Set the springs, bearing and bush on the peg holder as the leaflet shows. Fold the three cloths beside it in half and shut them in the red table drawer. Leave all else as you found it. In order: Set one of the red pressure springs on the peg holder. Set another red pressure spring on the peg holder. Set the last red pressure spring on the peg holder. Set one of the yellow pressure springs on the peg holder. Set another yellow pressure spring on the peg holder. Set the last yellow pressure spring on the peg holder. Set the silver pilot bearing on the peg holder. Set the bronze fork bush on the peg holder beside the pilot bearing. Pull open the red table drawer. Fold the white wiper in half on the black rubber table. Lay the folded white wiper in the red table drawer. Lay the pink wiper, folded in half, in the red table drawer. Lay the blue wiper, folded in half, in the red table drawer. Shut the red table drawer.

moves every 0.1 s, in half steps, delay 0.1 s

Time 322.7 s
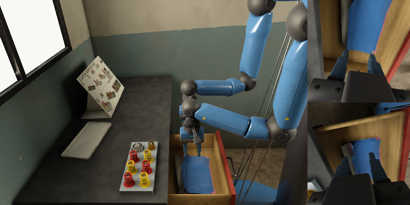C529 R530672501500600500600500492045e604625528 L526673455500600500600500491045e599625426

B480456500
B480458500
B481460501
B483464501
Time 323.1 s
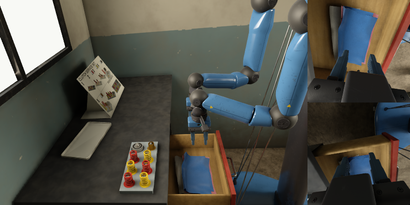C529 R540673519500600500600500492045e614625546 L537673474500600500600500491045e610625444

B486469500
B489476500
B493483500
B496492500
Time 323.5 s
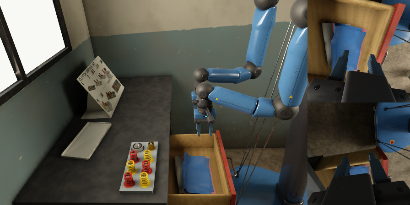C529 R548672533500600500600500492045e622625560 L545673488500600499600500492045e618625458

hold
hold
hold
hold
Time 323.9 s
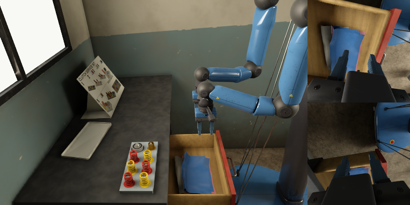C529 R549673534500600500600500492045e623625562 L545673489500600500600500492045e619625459

hold
hold
hold
hold
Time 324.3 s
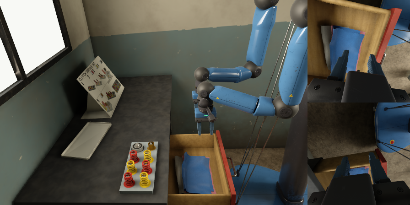C529 R549673535500600500600500492045e623625562 L546673489500600500600500492045e619625459

hold
L502500498500500500486
L507500493500500504500
L517500485501500510500
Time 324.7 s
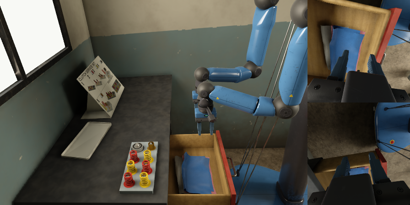C529 R549673534500600500600500492045e623625562 L546673489500600500600500492045e619625459

L528500474501500516500
L537500463502500522500
L546500452502500526500
L552502445503500530500
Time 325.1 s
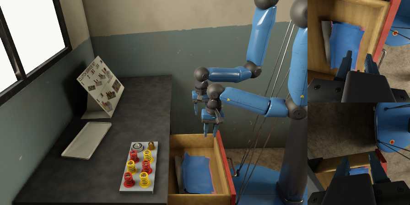C529 R549673535500600500600500492045e623625562 L551673483489599501599511492031e632625454

L552502447503500532500
L550504454503500532500
L547510460503500532500
L543514464503500532500
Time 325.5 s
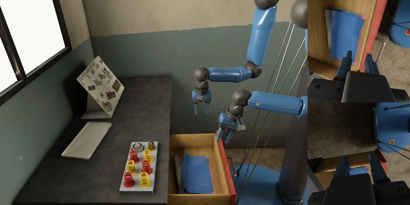C529 R549673534500600500600500492045e623625562 L562674472466594503594534492031e659617447

L541514466503500532500
L540518471503500532500
L536528475502500528500
L529540482502500522500
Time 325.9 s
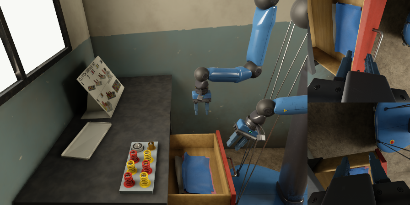C529 R549673534500600500600500492045e623625562 L572677465445583505583555493031e679605446

L515558489499500514500
L508572495
L502568498
L502558498
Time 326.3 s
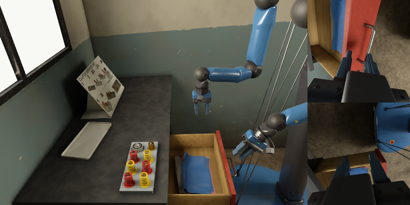C529 R549673535500600500600500492045e623625562 L576690462436576505576564493031e682604452

L502540500
L502524502
L500510500
L500504500
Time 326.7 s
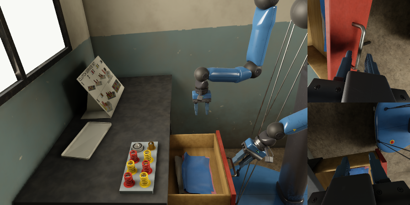C529 R549673534500600500600500492045e623625562 L577699462436577505576564493031e678607452

L500500500
hold
hold
L498502500
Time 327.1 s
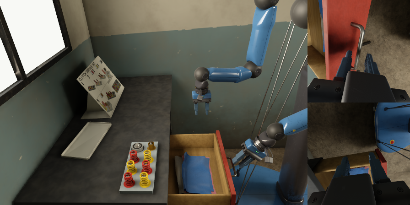C529 R549673534500600500600500492045e623625562 L577700462436577505576564493031e678607452

L496506500
L492510501
L488512501
L484516501
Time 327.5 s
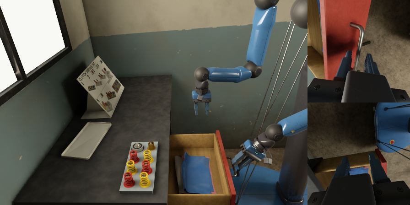C529 R549673534500600500600500492045e623625562 L575701462436577505576564493031e677608452

L484518501
L486516503
L488512503
L492510501
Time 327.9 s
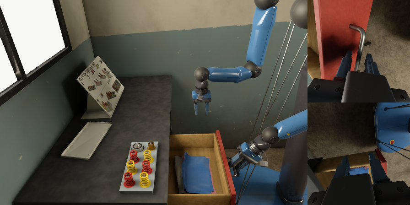C529 R549673534500600500600500492045e623625562 L572705462436577505576564493031e673611452

L496506500502500500500
hold
hold
L500500500
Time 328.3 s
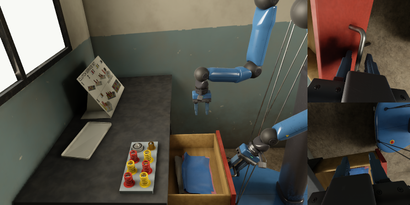C529 R549673534500600500600500492045e623625562 L571706462436577506576564494031e671612454

hold
hold
L500498500500500500469
hold
L500500500
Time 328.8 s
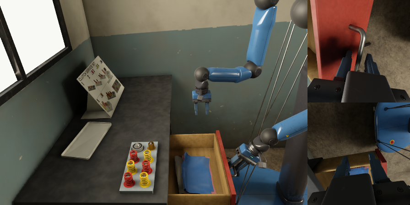C529 R549673534500600500600500492045e623625562 L571706462436577506576564494031e671612454

hold
hold
hold
hold
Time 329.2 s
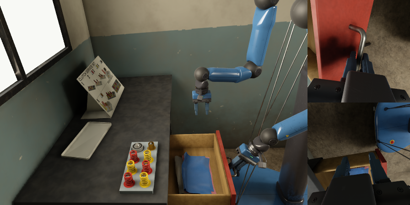C529 R549673534500600500600500492045e623625562 L571706462436577506576564494010e671612454

hold
hold
L502500500498500500500
hold
hold
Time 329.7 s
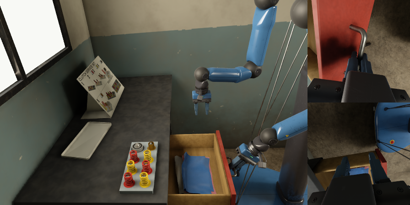C529 R549673534500600500600500492045e623625562 L571706462436576506576564494010e671612453

hold
L500500500
L494500501
L486500501
L476500502
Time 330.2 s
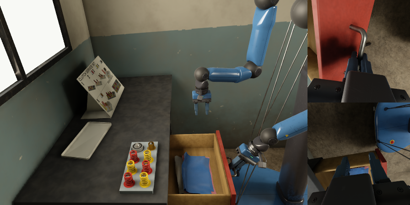C529 R549672534500600500600500492045e623625562 L571706462436577505576564494010e671612453

L464500503
L456500504
L452500504
L452500504
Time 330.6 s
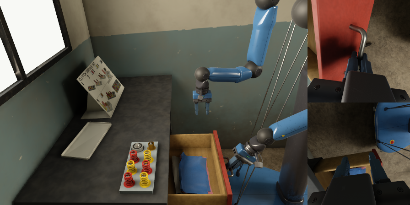C529 R549672534500600500600500492045e623625562 L566706463436577505577564494010e668614453

L454500504
L456500504
L456500504
L454500504
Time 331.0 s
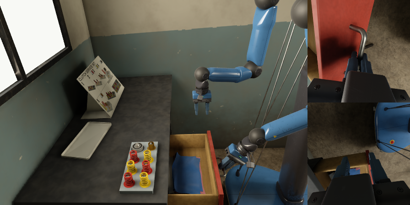C529 R549672534500600500600500492045e623625562 L558706463436577505577564494010e662617454

L452500504
L452500504
L454500504
L456500504
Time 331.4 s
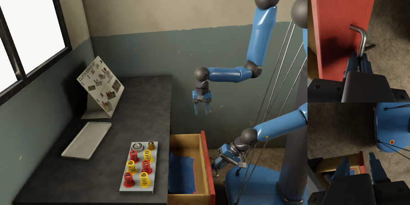C529 R549672534500600500600500492045e623625562 L550706464436577505577564494010e656619455

L456500504500500502500
L454502504
L454502504
L456502504
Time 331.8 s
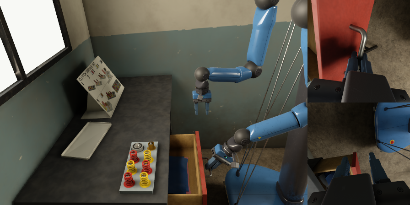C529 R549672534500600500600500492045e623625562 L543706465436577505577564494010e649622455

L456502504
L454502504
L454502504
L454502504
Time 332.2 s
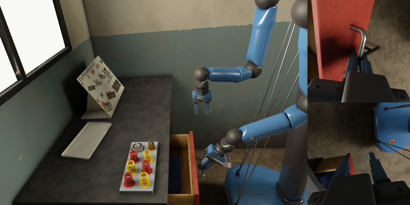C529 R549672534500600500600500492045e623625562 L535706465436577505577564494010e642623456

L456502504
L456502504
L456502504
L456502504
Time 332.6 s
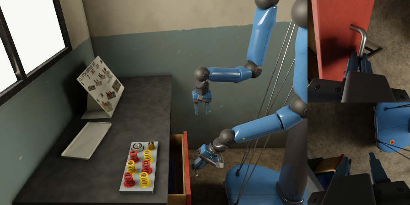C529 R549672534500600500600500492045e623625562 L527706466436577505576564494010e635625457

L456502504
L454502504
L456502504
L456502504
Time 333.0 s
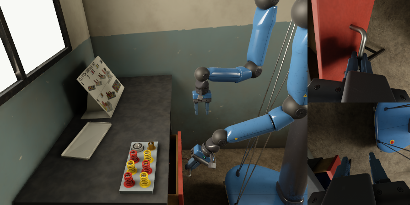C529 R549672534500600500600500492045e623625562 L519706467436577505576564494010e627625457

L458502504
L464502503
L472502502
L478502502
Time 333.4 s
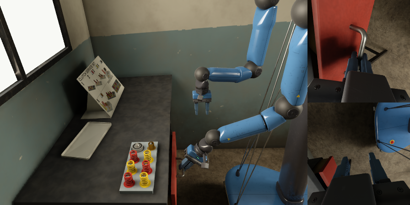C529 R549672534500600500600500492045e623625562 L512706467436577505576564494010e620625458

L484502501
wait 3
L490502501
L488500501
L486500501
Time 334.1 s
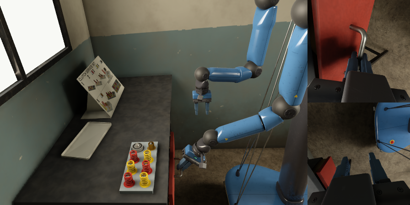C529 R549672534500600500600500492045e623625562 L510706467436577505576564494010e618625458

L482500502
L480500502
L480500502
L480500502
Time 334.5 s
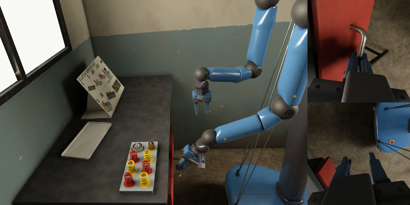C529 R549672534500600500600500492045e623625562 L508706467436577505577564494010e617625458

L482500502
L482500502
L480500502
L478500502
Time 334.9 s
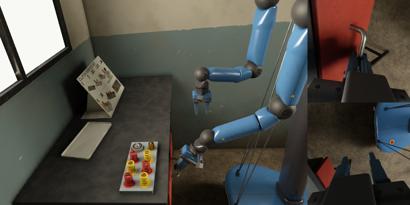C529 R549672534500600500600500492045e623625562 L507706468436577505577564494010e615625458

L480500502
L480500502
L480500502
L480500502
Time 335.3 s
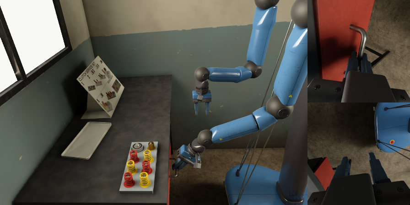C529 R549672534500600500600500492045e623625562 L504706468436577505577564494010e612625459

L480500502
L480500502
L480500502
L476500502
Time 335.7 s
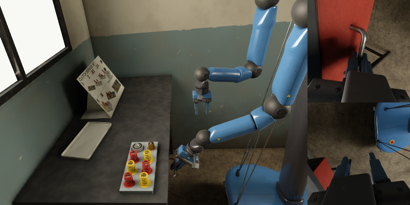C529 R549672534500600500600500492045e623625562 L503706468436577505577564494010e610624459

L474500502
L496502500500500500500
hold
hold
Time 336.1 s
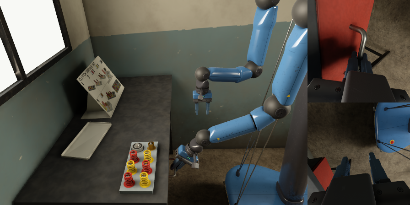C529 R549672534500600500600500492045e623625562 L503706468437577505577563494010e610624459

hold
hold
hold
L498502500
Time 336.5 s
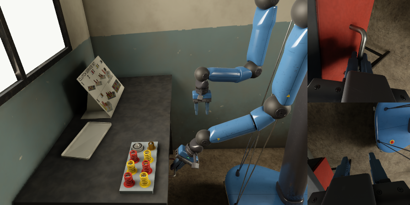C529 R549672534500600500600500492045e623625562 L503706468437577505577563494010e610624459

hold
hold
hold
L498502500500500500521
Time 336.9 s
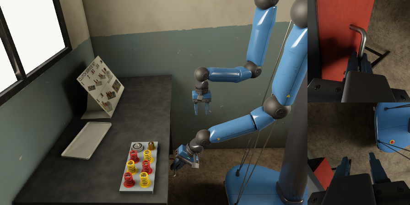C529 R549673534500600500600500492045e623625562 L503706468437577505577564494010e611624459

hold
hold
hold
hold
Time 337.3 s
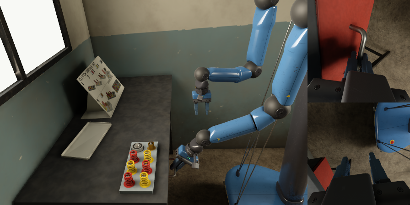C529 R549673534500600500600500492045e623625562 L503707468437577505577564494019e611624459

hold
hold
hold
L504492500
L510484499500500502500
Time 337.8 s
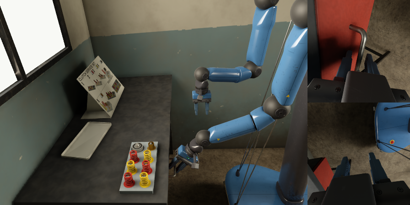C529 R549673534500600500600500492045e623625562 L502706468437577505577564494031e610624459

L518476498
L522472498
L524472498
L522474498
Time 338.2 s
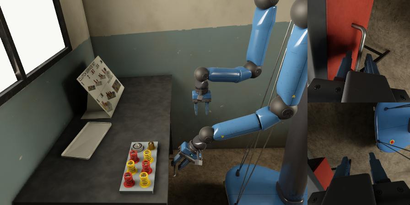C529 R549673534500600500600500492045e623625562 L506701468436577505576564494031e617625458

L516480499
L510488499
L504494500
hold
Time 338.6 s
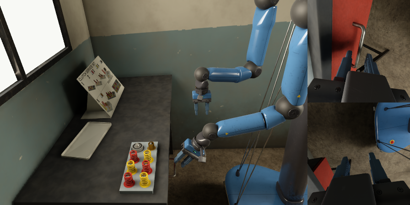C529 R549673534500600500600500492045e623625562 L510697467436577505576564494031e622625458

hold
R500500500500500500540 L508494499500502500540
R500500500500500500540 L516488499500502500540
R500498500500500500540 L528482498500500500540
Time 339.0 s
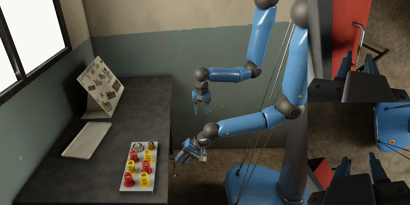C529 R549673534500600500600500492046e623625562 L511696467436577506577564494031e623625458

R502498500500500500540 L536474497500500500540
R502500500500500500528 L548470496500500500540
R500500500 L552466496500500500534
L546468498
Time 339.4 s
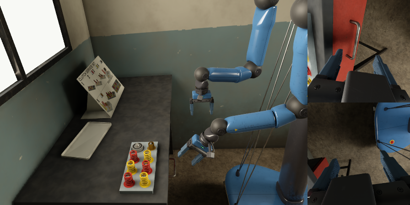C529 R549673534500600500600500492094e623625562 L520691466436577506577564494073e632625457

L536474497
L524484498
R500500500 L516492499
L506494499
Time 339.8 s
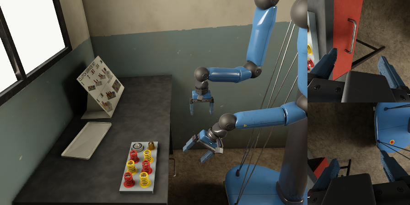C529 R549672534500600500600500492094e623625562 L527685466436577506577564494094e642623456

L502498500
hold
hold
hold
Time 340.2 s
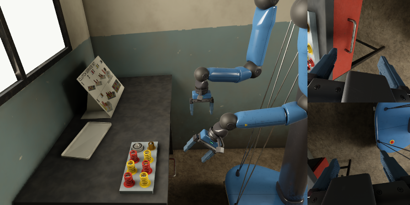C529 R549673534500600500600500492094e623625562 L528685466436577506577564494094e643623456

hold
hold
hold
hold
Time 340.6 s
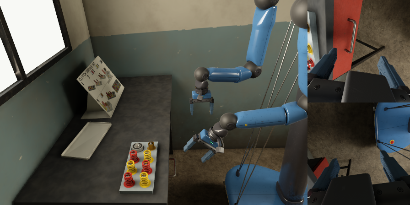C529 R549673534500600500600500492094e623625562 L527685466436577506577564494094e643623456

done
